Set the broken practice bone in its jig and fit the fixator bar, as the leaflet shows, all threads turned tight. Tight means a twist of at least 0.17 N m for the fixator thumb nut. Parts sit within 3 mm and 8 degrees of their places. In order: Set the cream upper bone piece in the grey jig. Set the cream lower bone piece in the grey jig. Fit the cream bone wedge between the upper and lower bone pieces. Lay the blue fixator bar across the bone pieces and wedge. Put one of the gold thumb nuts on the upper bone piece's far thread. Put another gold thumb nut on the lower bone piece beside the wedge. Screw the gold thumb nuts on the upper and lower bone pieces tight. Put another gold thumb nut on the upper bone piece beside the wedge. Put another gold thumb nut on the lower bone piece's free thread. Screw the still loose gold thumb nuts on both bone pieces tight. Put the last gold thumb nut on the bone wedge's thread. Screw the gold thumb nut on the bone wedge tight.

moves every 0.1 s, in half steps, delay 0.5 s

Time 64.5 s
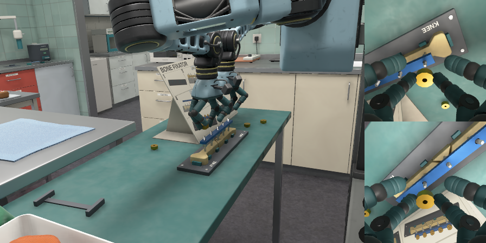C517 R534563495500600500406499467036t519474611i519526611m481518633r481482633e572488558 L517563462500600500417500444036t519526610i519474610m481482633r481517633e482493396

R503518498 L502518499
R502516499 L502516499
R502514499 L502514499
R502512499 L502512499
R502510499 L502510499
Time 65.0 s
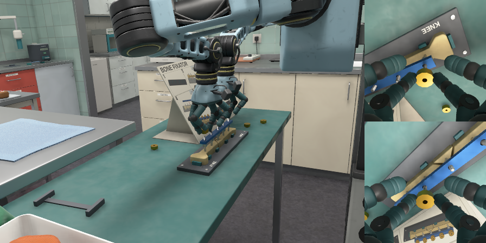C517 R534567495500600500406500467036t519474611i519526611m481518633r481482633e571490558 L517567462500600500417500444036t519526610i519474610m481482633r481517633e483495396

hold
hold
hold
R494502499500546500500 L493502497498546501500
R487502499500594500500 L487502494498592501500e497478502
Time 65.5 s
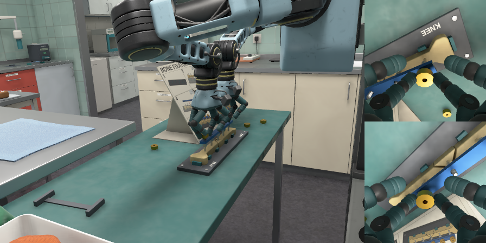C517 R534571495500600500406500467036t519474611i519526611m481518633r481482633e570492557 L517571462500600500417500444036t519526610i519474610m481482633r481517633e483497396

R481502501500632500500 L481502493498630501500e494468499
R481500503498644501500 L479500497500642500500
R481500508499646503500 L478500503500646500500
R483500511499646503500 L478500507500648500500
R487500516501646502500 L481500511498648501500
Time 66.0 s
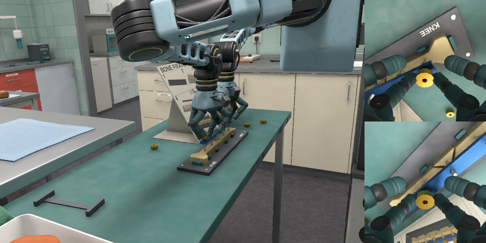C517 R533571495500600501403500478036t519474611i519526611m481518633r481482633e570493557 L516571462500600500412500453036t519526610i519474610m481482633r481517633e483497396

R491500518500646500500 L484502516499648503500e498476523
R495500521500646500500 L488502518499646503500
R498500523500646500500e520514508 L492500520500646500500
R503500522501646502500 L497500521500646500500
R507500522501646502500 L500500522500646500500
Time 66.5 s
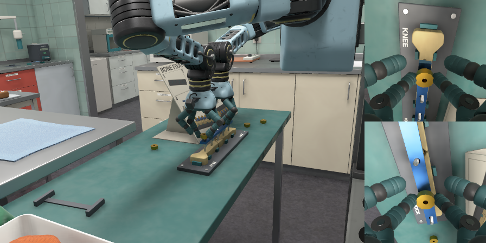C517 R529571496500600500430500571036t519474611i519526611m481518633r481483633e571497557 L512571462500600500414500550036t519526610i519474610m481482633r481516633e482491396

R512500518501646502500 L506502520501646502500
R516500516501646502500 L511502519501646502500e503484534
R521500513500648500500 L516500516501648502500
R523500509500646500500 L517500515500648500500
R524500503500646500500 L520502508500648500500
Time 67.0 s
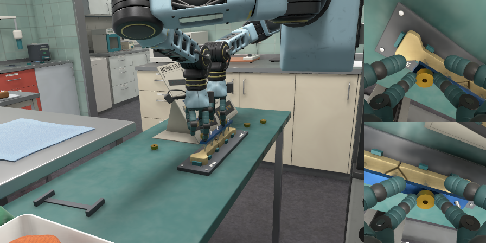C517 R528571501500600500527500596036t519474611i519526611m481518633r481483633e575501558 L510571466500600500501500600036t519526610i519474610m481482633r481517633e482487401

R523500499500646500500 L522502504500646500500
R523500494500646500500e518522498 L523502499500646500500
R522500490500646500500e515522497 L524500496500646500500
R519500485500646500500e510524493 L520500491500646500500
R517500482500648500500e508528490 L520500487500646500500
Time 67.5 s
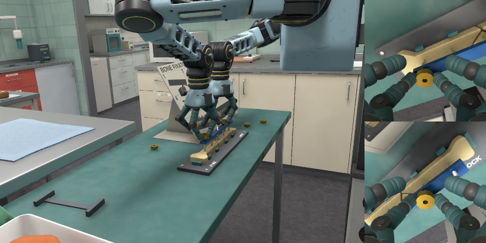C517 R531571504500600500597500525036t519474611i519526611m481518633r481483633e581505560 L512571470500600500587500549036t519526610i519474610m481482633r481517633e483484407

R513500479500648500500 L515502483500646500500
R509500477499642498500 L513502479500648500500
R505500479499620498500 L509502477500648500500e501480497
R502500484500594500500 L504502478500640500500e502476499
R501500490500558500500 L503502483500600500500e501484497
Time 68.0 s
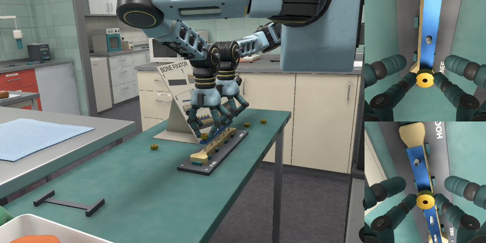C517 R536571503499600500570501428036t519474611i519526611m481518633r481483633e586510560 L517571470500600500586500449036t519526610i519474610m481483633r481517633e483482411

hold
L502500496500520500500
hold
R502500499
hold
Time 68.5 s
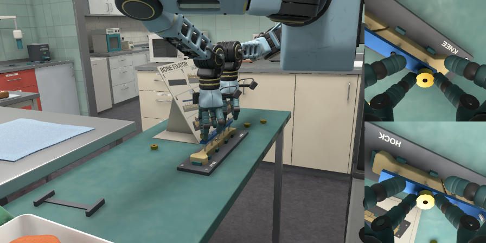C517 R537571499500600500489500401036t519474611i519526611m481518633r481483633e587517557 L519571466499600500500500400036t519526610i519474610m481483633r481517633e484478411

Lm500488500r500512500
L500502500
Lm500489499r500511499
hold
Lm500500499r500500499
Lm500502499r500498499
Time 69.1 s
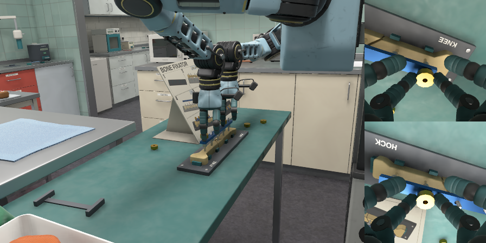C517 R537571498500600500482500402036t519474611i519526611m481518633r481483633e587517556 L519571466499600500485500401036t519526610i519474610m481483633r481517633e484477411

Lr500497499
hold
Lm500501500
Lm500501500
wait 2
Rm500510500r500488500
Rm500512500
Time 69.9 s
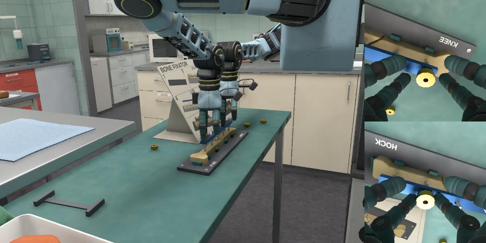C517 R537571498500600500482500402036t519474611i519526611m481518633r481483633e587517556 L519572466499600500485500401036t519526610i519474610m481474631r481526631e484477411

Rr500489499
Rm500506499
Rm500500499r500500499
Rm500497498r500502499
Rr500503499
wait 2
R502498506500454500500 L502498506499452498500
R502496513500406500500 L502496513499406498500
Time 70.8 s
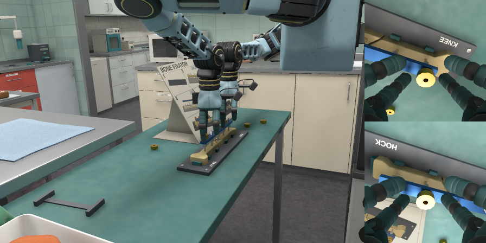C517 R537572499500600500482500402036t519474611i519526611m481527632r481472632e587517556 L519572466499600500485500401036t519526610i519474610m481474631r481526631e484477411

R498496518500368500500 L498496518500368500500
R495498521500358500500 L493496519500358500500
R489500519500356500500 L490498517500356500500e499514498
R485498517500354500500e486466512 L486500514500354500500e499512498
R483498511500354500500e481466508 L482500509501354502500
R480498506500354500500 L480498506501354502500
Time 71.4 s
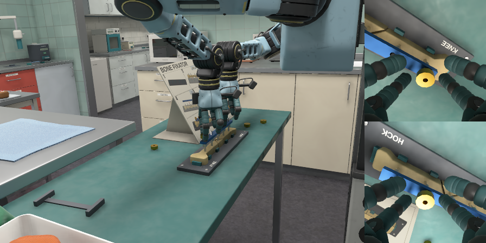C517 R537571500500600500512500401036t519474611i519526611m481525631r481474631e587516557 L519571467500600500516500401036t519526610i519474610m481474631r481526631e484478411

R479500502501354502500 L479500502501354502500
R479498497501354502500 L479500497500354500500
R479498495500354500500 L478500493500354500500
R481498489500354500500 L481500489500354500500
R483498485500354500500 L484500484501354502500e497506478
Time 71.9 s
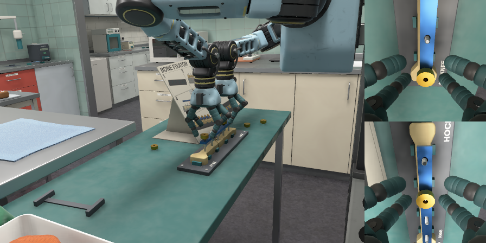C517 R534571504500600500592500460036t519474611i519526611m481525631r481474631e585509560 L516571471500600499593500464036t519526610i519474610m481474631r481526631e483481411

R485500481500354500500 L487498480499356503500
R490500478500354500500 L492498477499356503500
R494500477500354500500e470476491 L496500476500354500500
R500498476498354501500 L500500476500354500500
R503498476498354501500 L503500476500354500500
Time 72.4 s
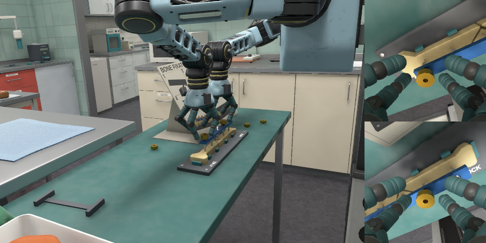C517 R530571503500600500581500559036t519474611i519526611m481525631r481474631e580505559 L511571470501600500578500562036t519526610i519474610m481474631r481526631e483484407

R509498477500354500500 L509500477498354501500
R513500479500354500500 L515500480500354500500e500514483
R518498483500354500500 L519500482500354500500
R522500486500354500500 L522500486500354500500
R523498492500354500500 L523500492500354500500
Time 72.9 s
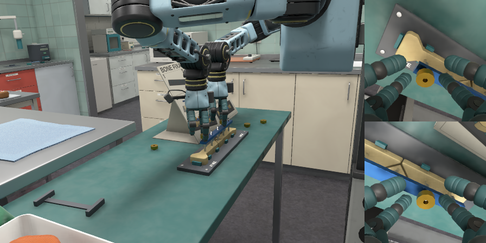C517 R528571499500600500489500599036t519474611i519526611m481525631r481474631e574500558 L510571465500600500485500599036t519526610i519474610m481474631r481526631e482486401

R523500494500356500500 L524500496500354500500
R524502500499356498500 L524502500500354500500e504526507
R524504503502362499500 L524502503499362498500
R518502505502400499500 L518502505499400498500
hold
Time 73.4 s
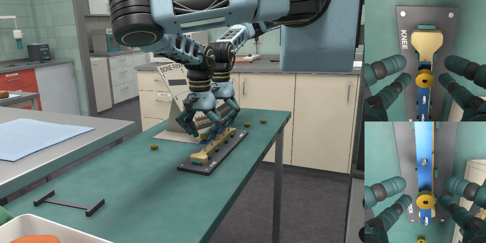C517 R531571495500600500408500540036t519474611i519526611m481525631r481474631e571497557 L512571462500600500407500537036t519526610i519474610m481474631r481526631e482490397

R504500499
R502500499499496498500
hold
hold
hold
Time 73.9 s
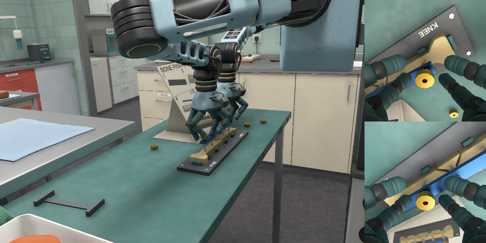C517 R535572495500600500413500451036t519474611i519526611m481525631r481474631e571492557 L517572462500600500415500448036t519526610i519474610m481474631r481526631e483495397

Lm500510501r500490501
Lm500519494r500481494
Lm500519494r500481494
Lm500518493r500482493
Lm500518493r500482493
hold
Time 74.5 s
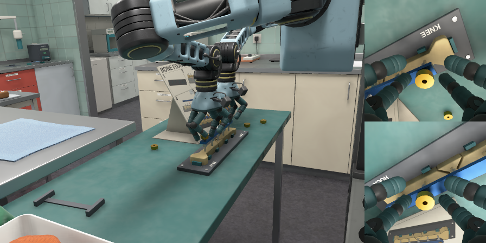C517 R535572495500600500415500448036t519474611i519526611m481525631r481474631e571492558 L517572462501600500417500445036t519526610i519474610m481474631r481526631e483496397

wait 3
Rm500491501r500510501
Rm500481494r500519494
Rm500481494r500519494
Rm500482493r500518493
Rm500482493r500518493
hold
hold
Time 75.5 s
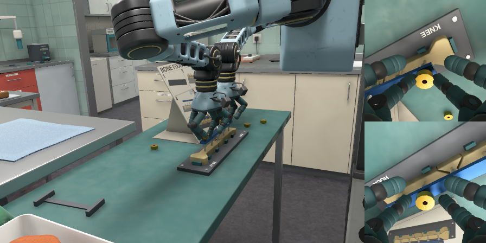C517 R535572495500600500415500448036t519474611i519526611m481524631r481476631e571492558 L517572462501600500417500445036t519526610i519474610m481482630r481516630e483496397

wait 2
R495498496501546502500 L495498496501546502500
R488498493501592502500 L488498493501592502500
R481498493501630502500e493518493 L481498493501630502500e497474495
R479498497500642500500 L481500496500642500500e496470501
R478498503500646500500 L479498502500646500500e496470505
R481498508500646500500 L480498506500646500500e497470509
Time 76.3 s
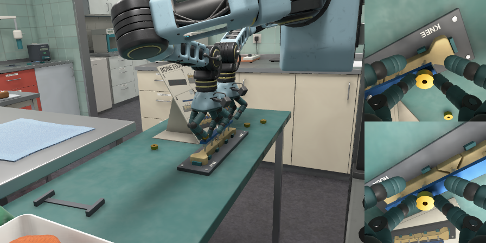C517 R535572495500600500414500448036t519474611i519526611m481517630r481483630e571492558 L517572462501600500416500445036t519526610i519474610m481482630r481516630e483496397

R483498511501646502500 L481498511500646500500
R487500516501646502500 L486498514500646500500
R491500518501646502500 L488498518500646500500
R493498522501646502500 L493498519500646500500
R499498520501646502500 L497498521503646501500e502482528
